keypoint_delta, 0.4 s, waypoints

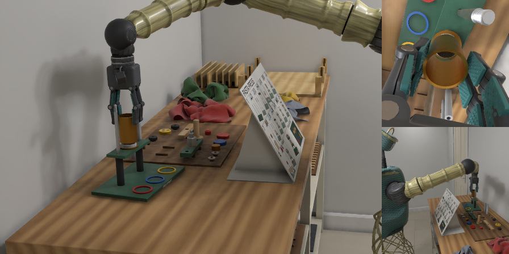R -195 450 1704, 1 100 -1, -96 2 29, 49. Base. Camera 643, -1 27 96, 100 4 0

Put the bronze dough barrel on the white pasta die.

R501507499488501503508500497 B500500500
